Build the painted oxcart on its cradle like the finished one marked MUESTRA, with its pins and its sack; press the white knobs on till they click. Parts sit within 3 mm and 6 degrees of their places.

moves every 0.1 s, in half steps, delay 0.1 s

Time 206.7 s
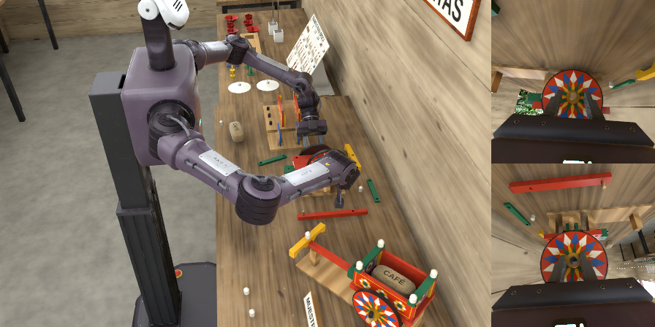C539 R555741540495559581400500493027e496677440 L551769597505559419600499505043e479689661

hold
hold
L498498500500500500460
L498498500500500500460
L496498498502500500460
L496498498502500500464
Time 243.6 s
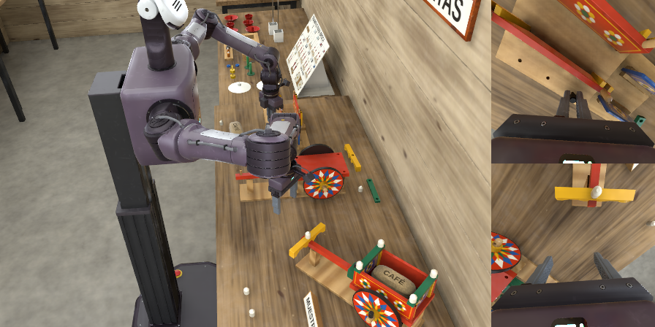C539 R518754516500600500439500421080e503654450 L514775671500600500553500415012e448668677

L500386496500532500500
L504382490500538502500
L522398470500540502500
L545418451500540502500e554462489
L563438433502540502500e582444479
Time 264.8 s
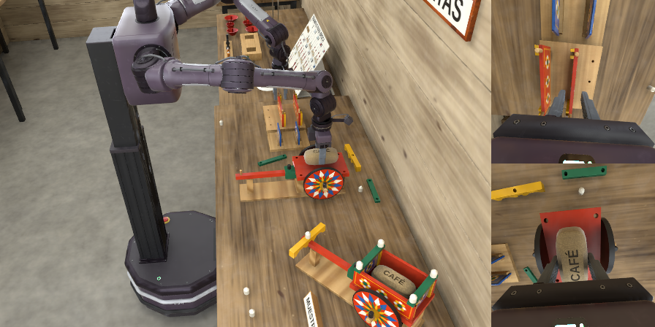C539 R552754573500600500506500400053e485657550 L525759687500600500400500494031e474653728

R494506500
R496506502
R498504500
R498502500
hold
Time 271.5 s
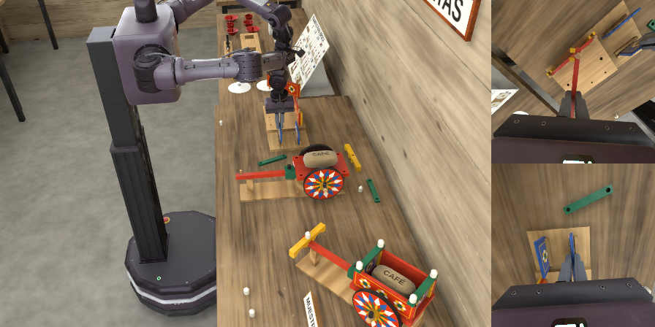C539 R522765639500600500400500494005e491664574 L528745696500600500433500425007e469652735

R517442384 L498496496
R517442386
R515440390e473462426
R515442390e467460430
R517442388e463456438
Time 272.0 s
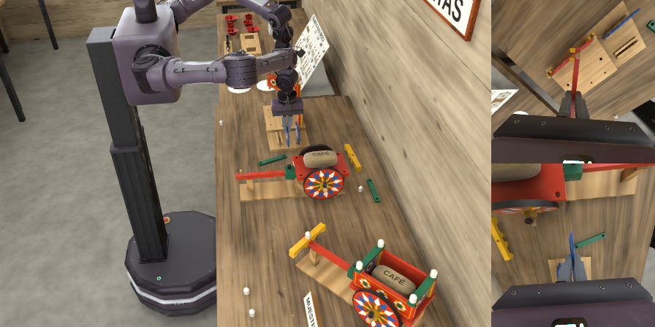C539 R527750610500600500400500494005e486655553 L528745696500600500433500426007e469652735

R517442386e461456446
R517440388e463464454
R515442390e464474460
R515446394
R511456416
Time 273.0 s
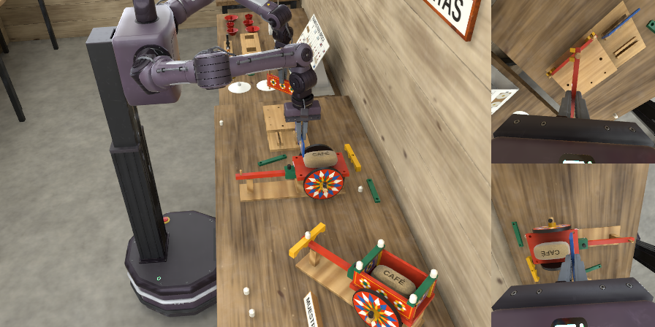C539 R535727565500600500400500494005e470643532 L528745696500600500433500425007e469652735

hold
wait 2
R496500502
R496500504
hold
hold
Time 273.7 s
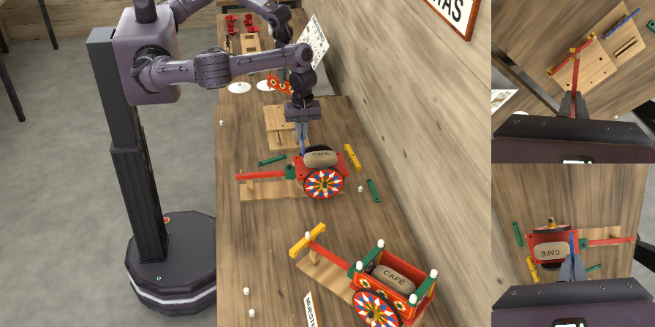C539 R535727566500600500400500494005e470643532 L528745696500600500433500426007e469652735

hold
B502498500
B507493500
B515485501
B523476501
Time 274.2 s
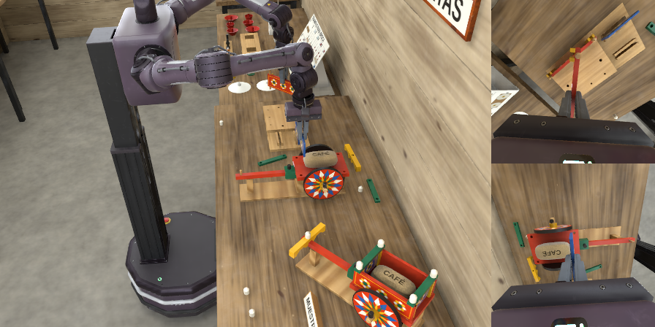C539 R536726565500600500400500494005e471643531 L530745695500600500433500425007e471652733

B529469501
B535464501
B539460501
B542458501
B543457502
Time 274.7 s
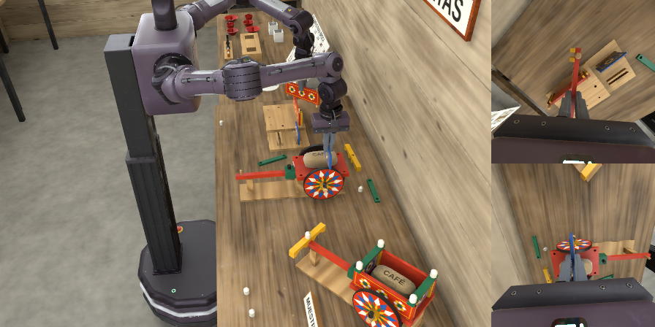C539 R559727544500600500400500494005e495643510 L552745674500600500434500425007e493652713

B542457502
B540458501
B536462501
B532467501
B526473501
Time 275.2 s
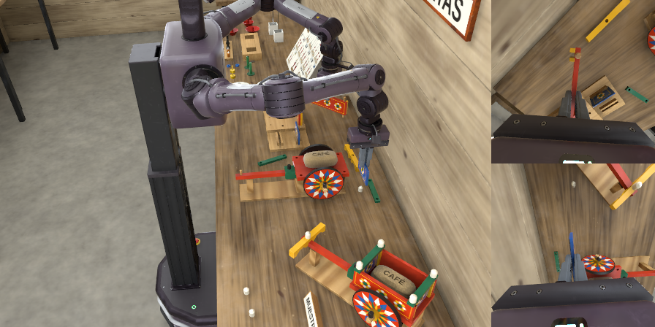C539 R581727526500600500400500493005e514643493 L572745656500600500434500425007e511652696

B520480500
B512488500
hold
hold
hold
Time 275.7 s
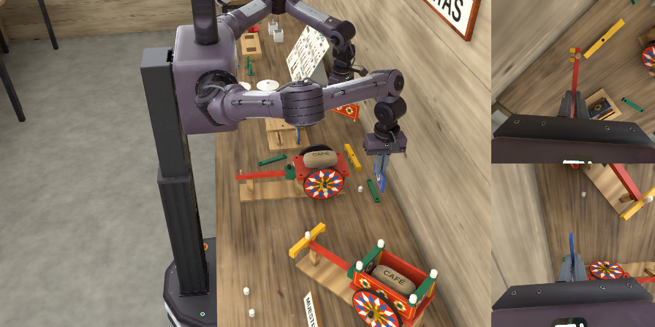C539 R588727519500600500400500493005e523643485 L580745649500600500434500425007e520652688

hold
hold
hold
hold
hold
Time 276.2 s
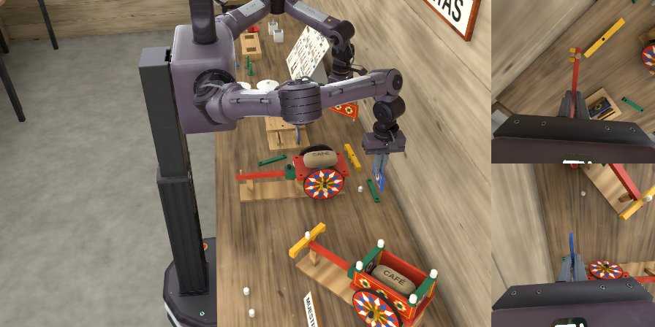C539 R588727519500600500400500493005e524643485 L580745649500600500434500425007e521652687

hold
hold
L494480490500496500500
L490460474500490500500e504474484
L483442448500482500500e506454470
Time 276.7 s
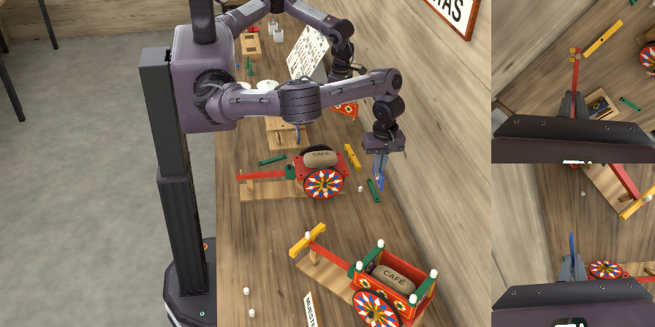C539 R588727520500600500400500493005e523643485 L579742648500600500436500423007e520651687

L473434422500476500500e508446458
L465448402500474500500e515450446
L463468390500474500500e523468438
L461486386500474500500e529488434
L461492386500474500500e527486426
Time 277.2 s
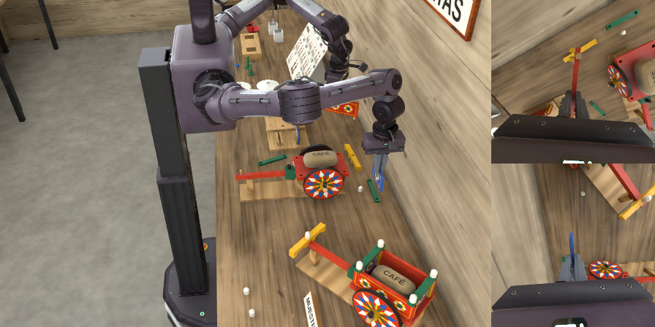C539 R588727519500600500400500493005e524643485 L572729623500600500455500411007e523639677

L461496386500474500500e525488422
L461496384498474500500e527502420
L459502386498472500500e525510418
L461504386500472498500e515498406
L463510388500474498500e511502400
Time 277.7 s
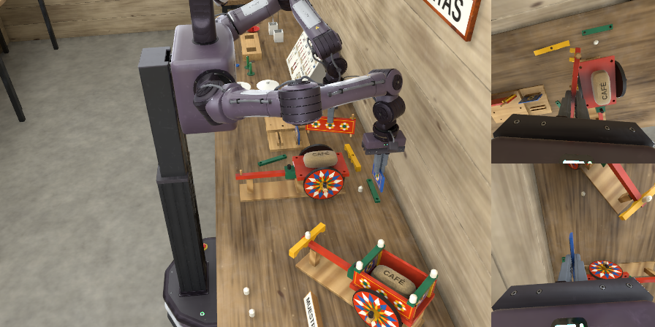C539 R588727519500600500400500493005e524643485 L562729590500600500479500402007e530637656

L463516390498474500500e509518404
L465534398498474500500
L471550414500476498500
L481552444498484498500
L488546474498490500500
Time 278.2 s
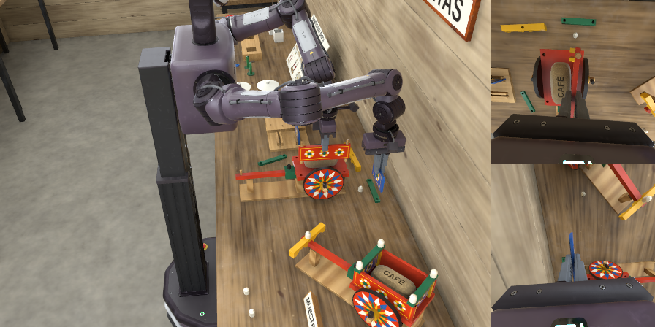C539 R588727519500600500400500493005e524643485 L554740561500600500503500400007e532645628

L494528494
L496512500
hold
L498500502
hold
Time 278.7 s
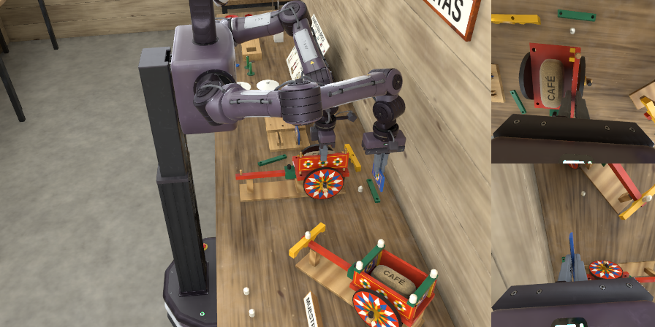C539 R588727519500600500400500493005e524643485 L553744560500600500506500400007e533648627

hold
hold
hold
L496498504
L498498506
L498498506
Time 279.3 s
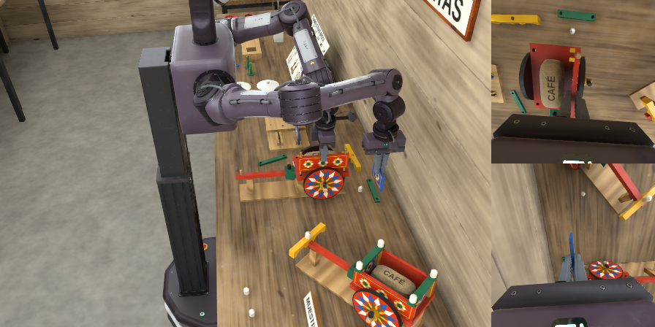C539 R588727519500600500400500493005e524643485 L553745560500600500505500400007e533648627

hold
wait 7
L498500502
L502504498500498498500
L502506498
L498508500
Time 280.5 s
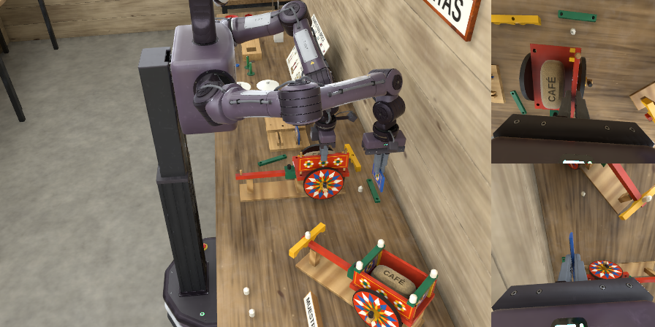C539 R588727519500600500400500493005e524643485 L554745560500600500506500400007e533649626

L496508502
L498508504
L498508504
L498508502
L498506502
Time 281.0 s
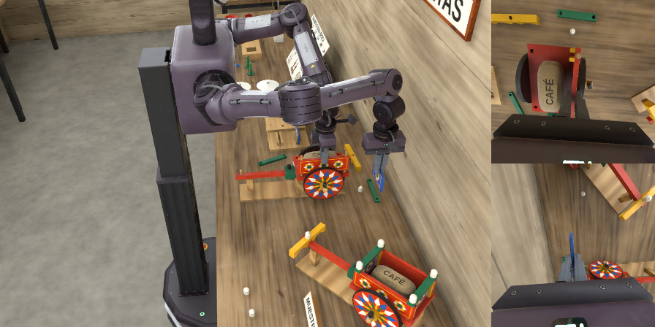C539 R588727519500600500400500493005e524643485 L554748560500600500506500400007e533650626

L498506502
L498504502
L498502502
hold
hold
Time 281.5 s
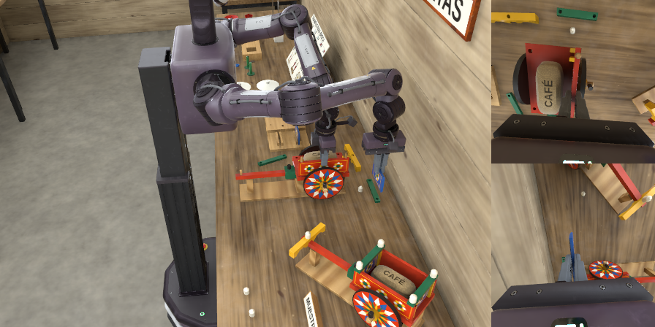C539 R588727519500600500400500493005e524643485 L554749560500600500506500400007e533651626

L498500502500500498515
hold
hold
hold
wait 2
L496492502
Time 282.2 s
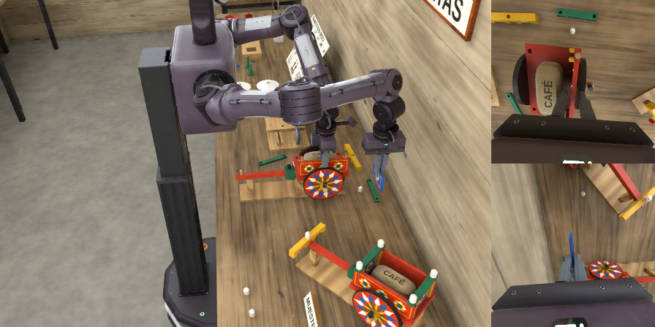C539 R588727519500600500400500493005e524643485 L554750560500600500506500400022e533651626

L496472502
L496456514500496500500
L493458552500484500500
L491472590498472500500
L491486618500462500500e505490610
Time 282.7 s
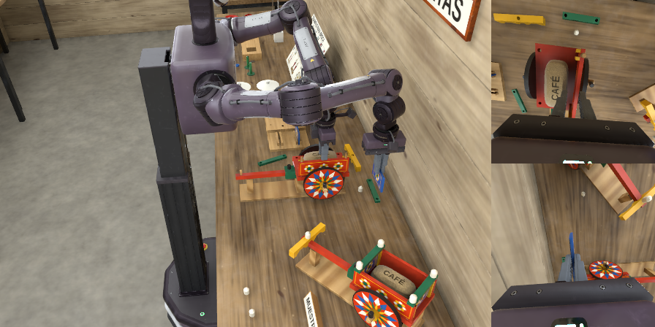C539 R588727519500600500400500493005e524643485 L553742564501600500512500401022e533647632

L489496628500458502508e497496614
L487500628500456502500e487500616
L485500628500456500500
L487498628500456500500e463494610
L487498628502456500500e453484599
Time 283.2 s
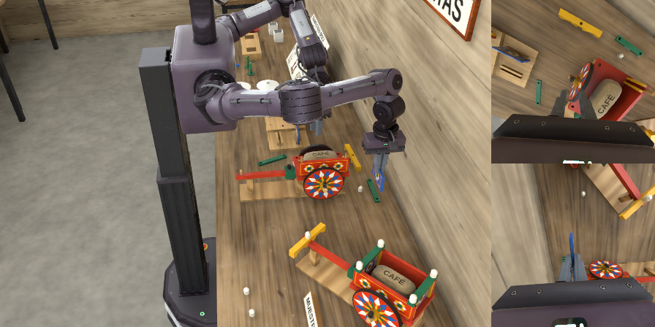C539 R588727520500600500400500493005e524643485 L551741598501600499549499413030e531646665

L489498628500458500500e443490597
L489500628500458502500
L486504630500456502500
L486508630502456500500
L489512628502456500500
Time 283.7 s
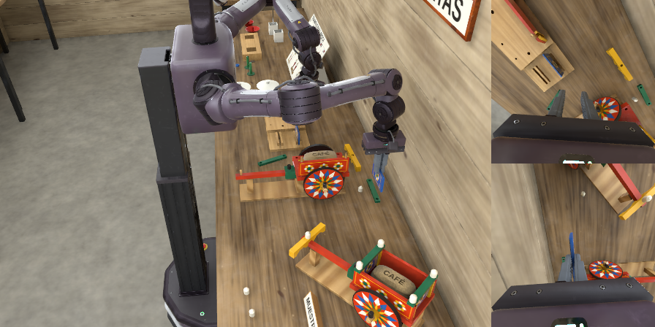C539 R588727519500600500400500493005e524643485 L547742637500600499583499444030e508647699

L489520624500458500500e421526563
L489530622500458500500e423538555
L489540618502458500500
L489552614502456500500
L491554604500460500500
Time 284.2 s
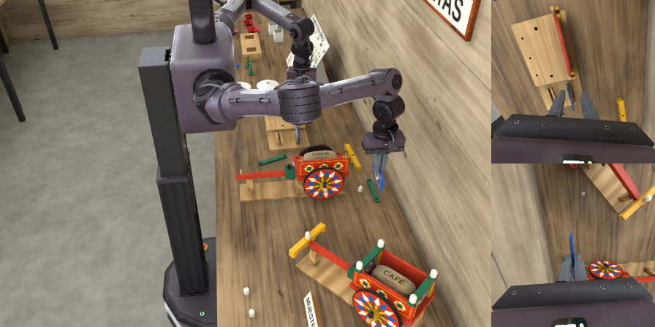C539 R588727520500600500400500493005e524643485 L544750671500600499598500482030e487658713

L493544580500468500500
L495532554502478498500
L496518528502488498500
L496504512502494500500
hold
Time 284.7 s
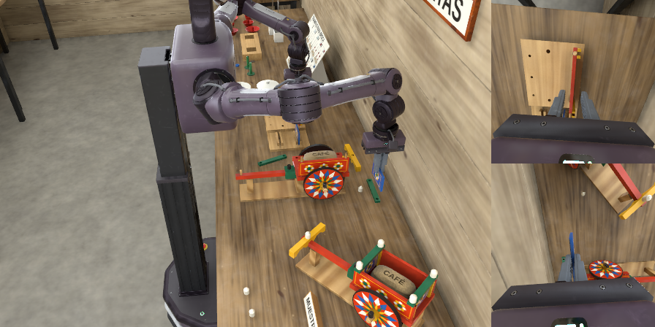C539 R588727520500600500400500493005e524643485 L543760687501600500600500505030e480662716

hold
hold
hold
L498500500
L498504498
L498520498
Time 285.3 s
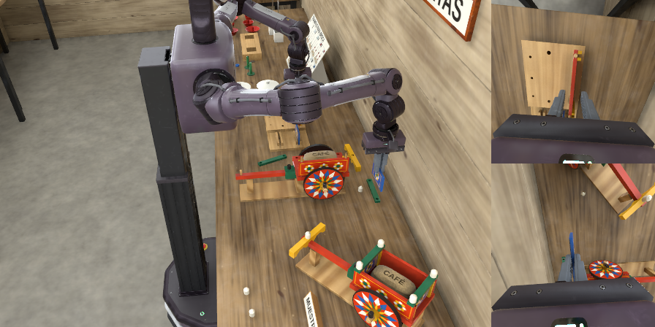C539 R588727520500600500400500493005e524643485 L543760688500600500600500505030e481662716

L496538498e514520498
L496544498e510524500
L496540500e516520496
L500524498
L498512498498500498470
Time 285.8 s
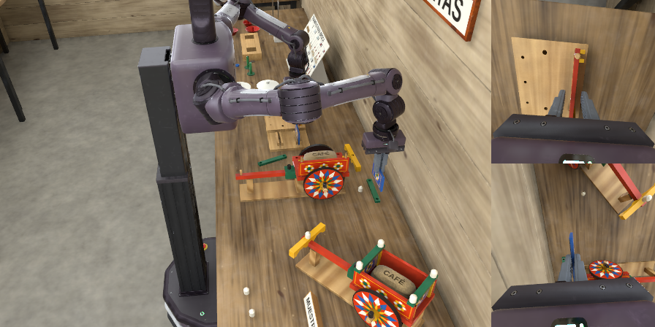C539 R588727520500600500400500493005e524643485 L542770688500600500600500505030e483667715

hold
L498498500500500500500
hold
hold
hold
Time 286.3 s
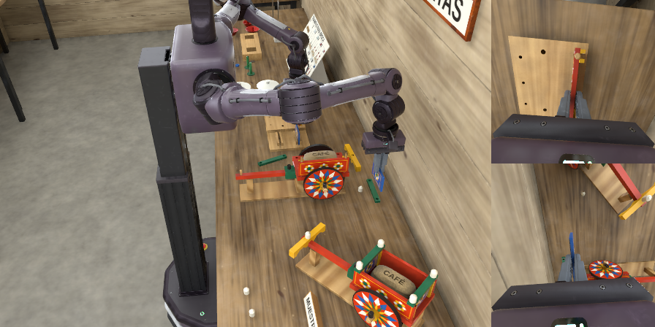C539 R588727520500600500400500493005e524643485 L542771688500600500600500505007e483667715

hold
hold
L498494498
L496478498
L498454494500504500500
L508426478500516500500
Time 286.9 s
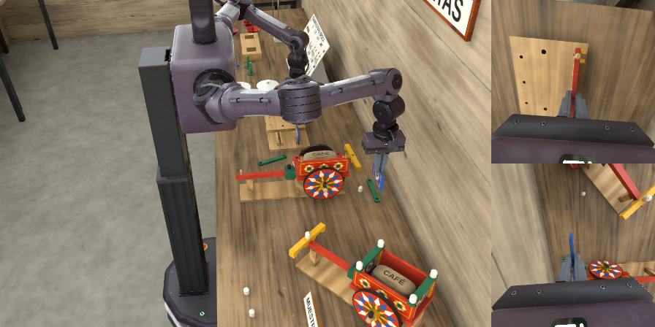C539 R588727520500600500400500493005e524643485 L542768687500600500600500505007e481666716

L516406460500528500500
L521396448502536500500
L523394442502538502500e546452481
L525394438500540502500e552426471
L527396434500542500500e548410463
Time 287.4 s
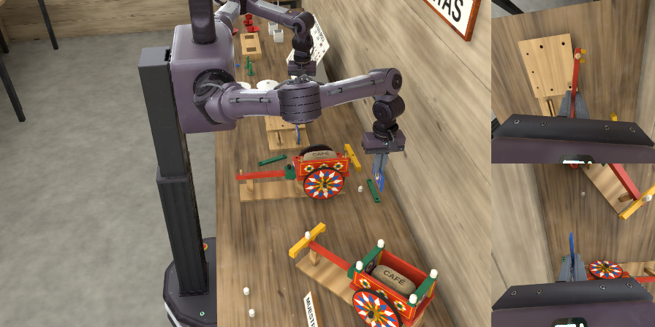C539 R588727520500600500400500493005e524643485 L547745677500600500598500479007e486660714

L527406426500540500500e551406451
L527418416500540500500e553406439
L529434404500540500500e559424431
L527452392500540500500e563446429
L521470384500540500500e565464425
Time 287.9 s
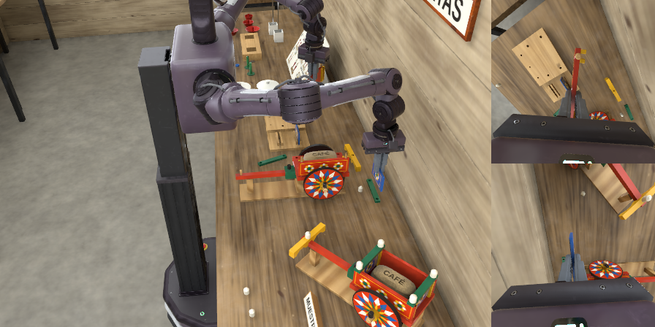C539 R588727520500600500400500493005e524643485 L557719652500600500580500440007e502633696

L515486380498540500500e563474423
L505500380498540500500e559484421
L495510378498540500500e557492419
L487522380498540500500e555500419
L481536388500540498500e551508417
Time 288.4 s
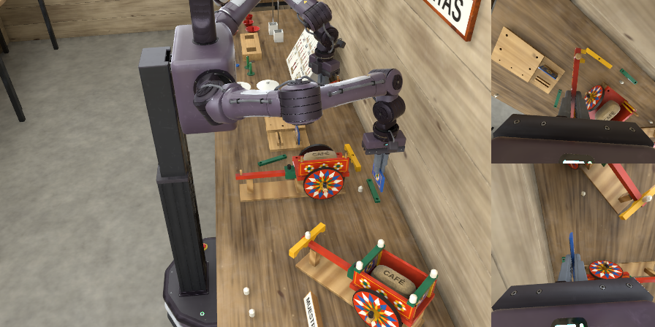C539 R588727519500600500400500493005e524643485 L560718622500600500555500416007e515629679

L477552396500540498500e547518419
L477564402498540500500e547532421
L477572412498538500500e545544425
L477574424498536498500
L483560448498526498500
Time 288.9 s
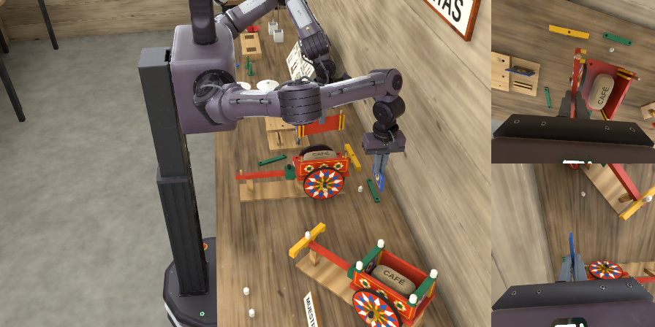C539 R588727519500600500400500493005e524643485 L554735591500600500516500401007e530637653

L488544470498516500500
L494526490
L496512502
hold
hold
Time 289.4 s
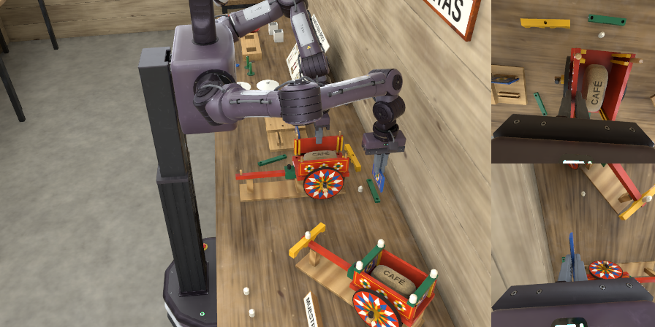C539 R588727519500600500400500493005e524643485 L552744585500600499506499400007e532641649

hold
hold
hold
L498498502
hold
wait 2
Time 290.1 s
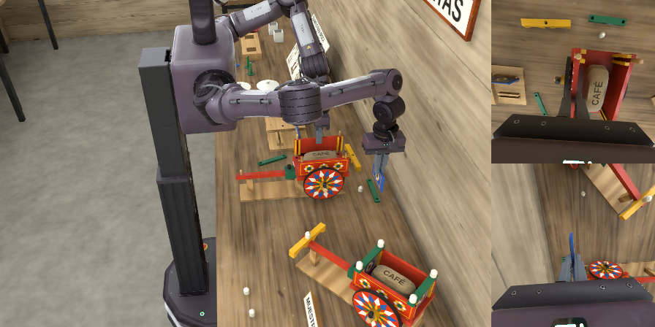C539 R588727519500600500400500493005e524643485 L552744585500600499506500400007e532641649

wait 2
L498504502
L498508504502500500500
L498508504
L498508502
L496508502
L496508502
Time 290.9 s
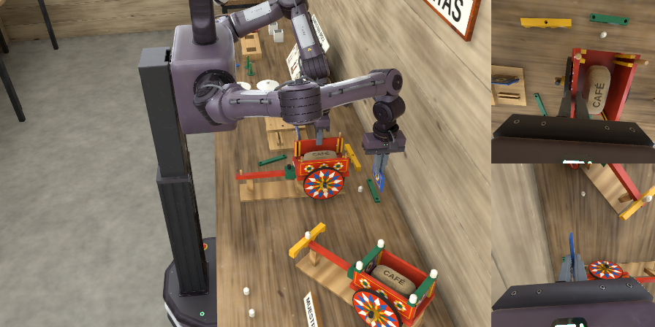C539 R588727519500600500400500493005e524643485 L552747585500600500506500400007e533642648

L498508502
L498508502
L498508502
L498508502
hold
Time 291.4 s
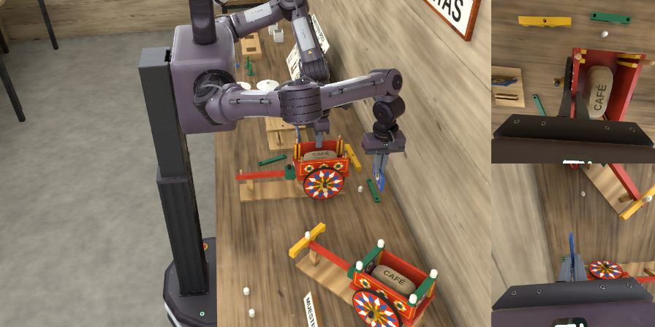C539 R588727519500600500400500493005e524643485 L552749585500600501506501400007e533644647

hold
L498498502500500498500
hold
L498498502500500498515
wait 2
L498500502
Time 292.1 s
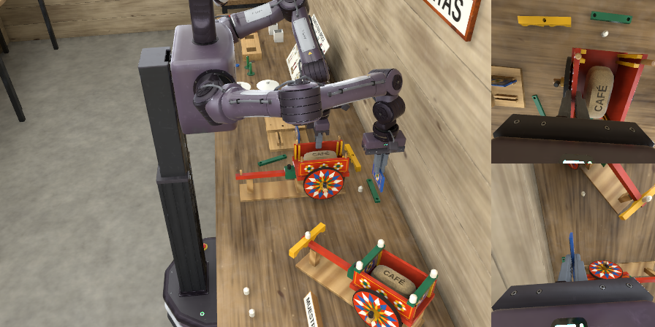C539 R588727519500600500400500493005e524643485 L552750585500600501506501400007e533644647

hold
hold
R496498506 L496494502
R492498520e506492512 L498478502
R486496540e510482522 L498462508500496500500
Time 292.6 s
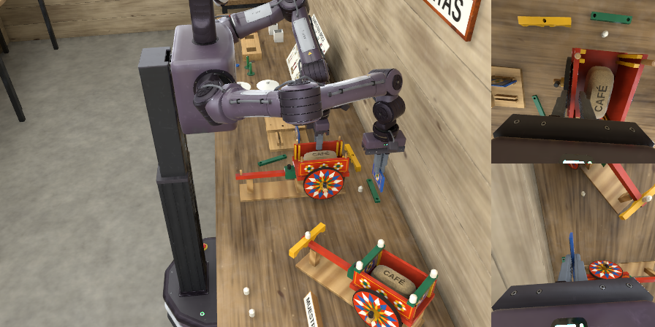C539 R588727520500600500400500493005e524642486 L552749585500600501506501400022e533643648

R475494572e516484528 L492458536500480500500
R469492598e522492534 L483466566498460500505
R465494612e525488546 L481480590498446500500
R465494614e525478556 L479494604500438500506
R465492612e525482558 L477500606500434500500
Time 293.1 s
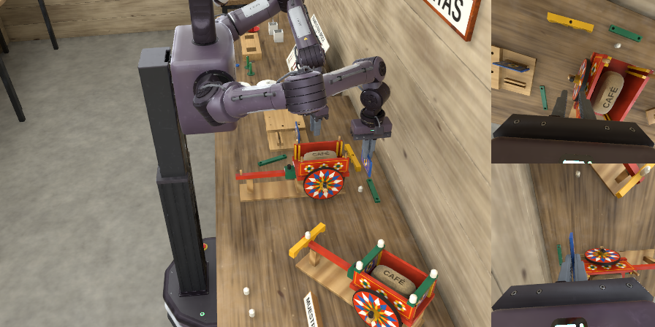C539 R582726540500600500400500493005e527639493 L550741597501600500532500405026e529640662

R465494608e527492560 L477502604500434500500
R465494602e527498562 L477506602500434500500
R469496594e521490564 L477514600500434500500
R477504566e513486554 L479534596500434500500
R486512538e510496534 L481552588500434500500
